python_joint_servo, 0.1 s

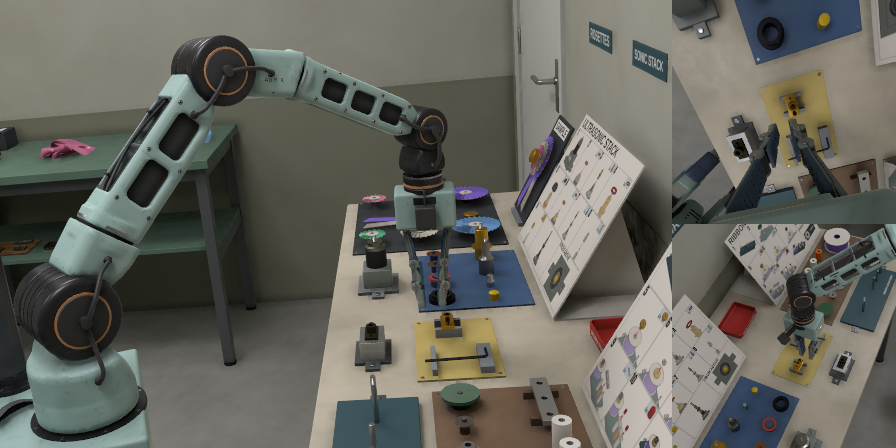R joints -22 39 -7 80 5 61 124, 580 167 86, 0 0 -100, 94 -35 0, 20. Torso joints 273. Base. Camera 131 -1048 646, 23 92 -31, 96 -27 -10
arm.servo_j([-0.381, 0.677, -0.131, 1.397, 0.090, 1.073, 2.167])
arm.gripper.move(0.020)
torso.move(0.273)
base.move(0.000, 0.000, 0.000)

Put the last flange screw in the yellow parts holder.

arm.servo_j([-0.457, 0.546, -0.150, 1.580, 0.090, 1.027, 2.269])
